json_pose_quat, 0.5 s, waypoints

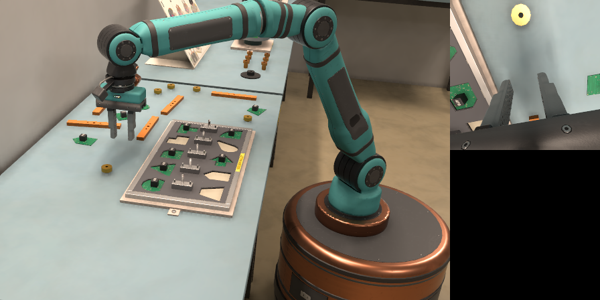R 766 472 68, -1 0 -100, 99 -12 -1, 34. Camera 462 1683 647, 4 -90 -44, -100 -7 6
{"arm": {"position": [0.766, 0.472, 0.068], "rotation": [0.003, -0.747, -0.665, 0.002], "gripper": 0.034}}

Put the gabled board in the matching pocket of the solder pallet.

{"arm": {"position": [0.886, 0.398, 0.050], "rotation": [0.000, -0.757, -0.653, 0.002]}}
